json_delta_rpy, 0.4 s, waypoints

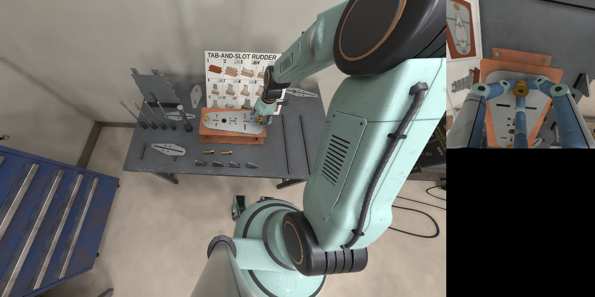R 437 57 880, 0 1 -100, -93 37 1, 22, tips 0 -19 146, 16 10 146, -17 10 147. Base. Camera 29 213 1500, 37 2 -93, 5 -100 0

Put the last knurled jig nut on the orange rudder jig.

{"arm": {"position": {"x": 0.0, "y": -0.7, "z": -1.7}, "grip": 0.06, "thumb": {"thumb_x": 0.0, "thumb_y": 8.3, "thumb_z": -3.6}, "index": {"index_x": -9.3, "index_y": -6.7, "index_z": -4.9}, "middle": {"middle_x": 10.8, "middle_y": -7.8, "middle_z": -5.4}}}
